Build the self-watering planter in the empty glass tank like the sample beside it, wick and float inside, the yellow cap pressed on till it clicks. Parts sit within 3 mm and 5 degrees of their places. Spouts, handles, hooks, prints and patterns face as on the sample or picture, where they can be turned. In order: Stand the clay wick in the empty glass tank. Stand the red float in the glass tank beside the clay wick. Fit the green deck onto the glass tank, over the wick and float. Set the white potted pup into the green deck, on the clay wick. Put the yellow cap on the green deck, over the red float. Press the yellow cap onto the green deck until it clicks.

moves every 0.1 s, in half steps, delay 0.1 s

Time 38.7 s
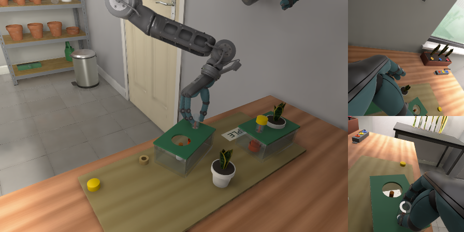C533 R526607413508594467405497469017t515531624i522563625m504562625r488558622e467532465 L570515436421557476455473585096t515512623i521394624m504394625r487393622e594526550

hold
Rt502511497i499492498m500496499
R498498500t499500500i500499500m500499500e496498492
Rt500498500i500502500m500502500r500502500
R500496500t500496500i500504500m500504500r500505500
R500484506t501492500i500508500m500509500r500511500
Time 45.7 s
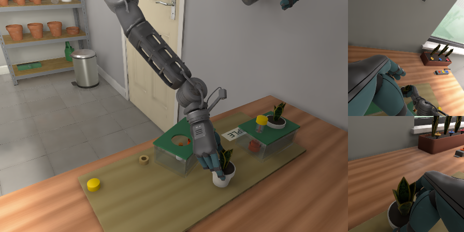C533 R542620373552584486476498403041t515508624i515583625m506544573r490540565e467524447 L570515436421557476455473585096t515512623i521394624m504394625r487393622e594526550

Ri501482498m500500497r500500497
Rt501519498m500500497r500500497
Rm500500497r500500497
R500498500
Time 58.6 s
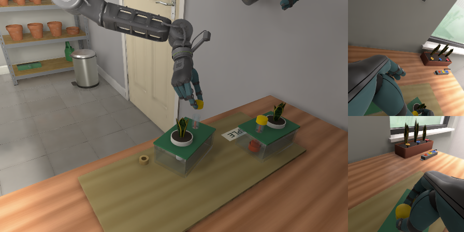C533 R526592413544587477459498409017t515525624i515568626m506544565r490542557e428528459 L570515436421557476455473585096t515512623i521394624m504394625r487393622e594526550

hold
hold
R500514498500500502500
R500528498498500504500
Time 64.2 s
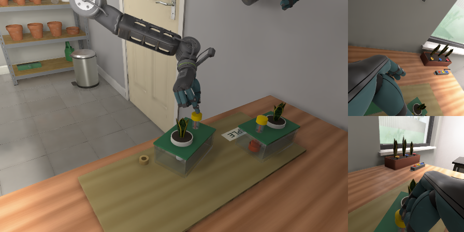C533 R526599413534582455448476418000t521544581i518545623m506544574r490540567e439533466 L570515436421557476455473585096t515512623i521394624m504394625r487393622e594526550

R494534506
R494532506i498506502
R498520506i498507502
R500504504i498508502
R502480500i498508502
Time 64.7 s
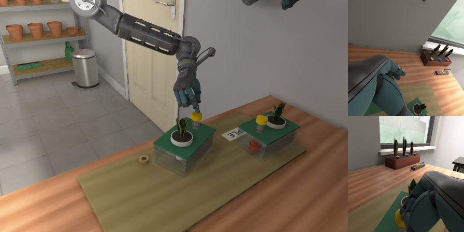C533 R526599413534583455448477418000t522544581i517547624m506544574r490540567e439533466 L570515436421557476455473585096t515512623i521394624m504394625r487393622e594526550

R500454498504498500500i498507502
R490426500506494494500i499503501e452482483
R468416509512490490500i500498500e423472478
R439426521514488486500e396460481
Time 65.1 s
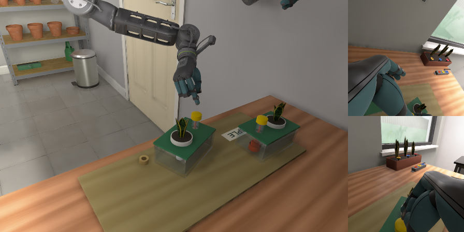C533 R525589414537584460450481415000t522544581i517552626m506544574r490540567e434532465 L571515436421557476455473585096t515512623i521394624m504394625r487393622e594526549

R423442530514488486500e386450487
R425458530512490488500i500499500
R439466525510492490500i500499500
R458476517508494492500
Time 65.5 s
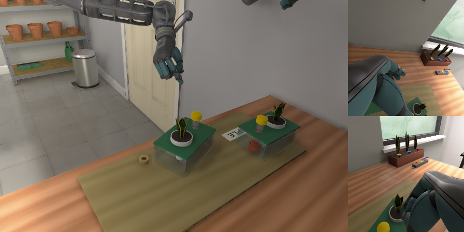C533 R511577420547583471456494410000t522544581i517549625m506544574r490540567e413523462 L570515436421557476455473585096t515512623i521394624m504394625r487393622e594526550

R470484511506496496500
R486494506
R496498502
hold
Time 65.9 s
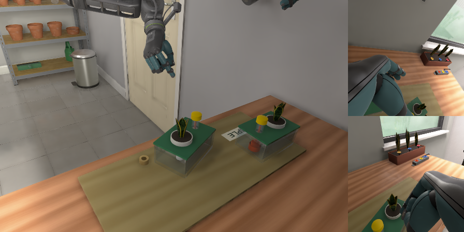C533 R506574423550583476459498409000t522544581i517548624m506544574r490540567e404516461 L570515436421557476455473585096t515512623i521394624m504394625r487393622e594526550

hold
Ri500501500
Rt499500507i499509502m500500504
Rt497492529i498524505m499503521r500498513
Rt495468542i500545503m498524542r499508537
Rt495450532i502548498m498548542r498545552
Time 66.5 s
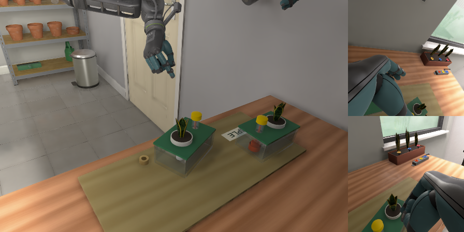C533 R506574423550583475458498409000t520544592i516555627m506543582r490539570e404516461 L570515436421557476455473585096t515512623i521394624m504394625r487393622e594526550

Rt497456513i505534496m499556526r498561538
Rt499474500i504517496r499549515
Rt500489498m500518500r500525501
Rt500495499r500511498
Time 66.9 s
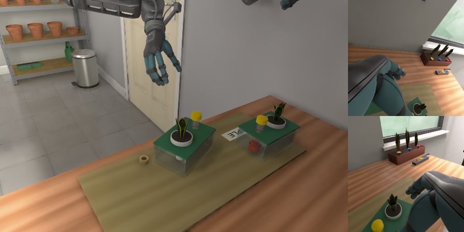C533 R506574423550583475458498409094t515493624i520602626m504601626r487595623e404516461 L570515436421557476455473585096t515512623i521394624m504394625r487393622e594526550

Rm500502500r500506499
hold
hold
hold
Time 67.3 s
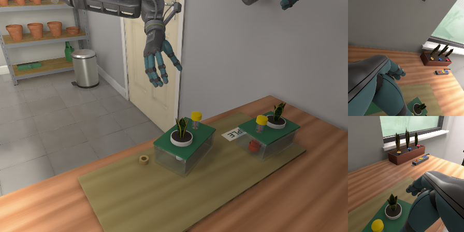C533 R506574423550583475458498409096t515488623i521604625m504606625r487606622e404516461 L570515436421557476455473585096t515512623i521394624m504394625r487393622e594526550

hold
hold
hold
hold
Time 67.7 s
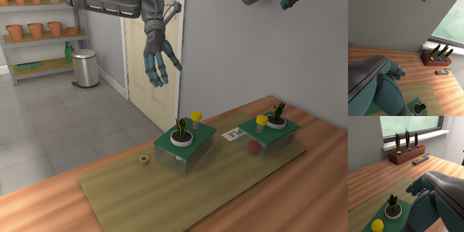C533 R506574423550583475458498409096t515488623i521604625m504606625r487606622e404516461 L570515436421557476455473585096t515512623i521394624m504394625r487393622e594526550

hold
hold
hold
hold
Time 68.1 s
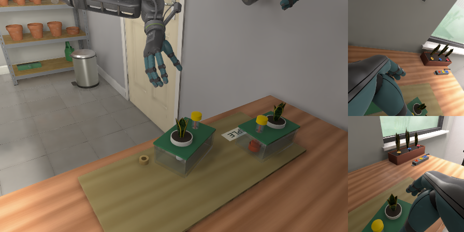C533 R506574423550583475458498409096t515488623i521604625m504606625r487606622e404516461 L570515436421557476455473585096t515512623i521394624m504394625r487393622e594526550

done
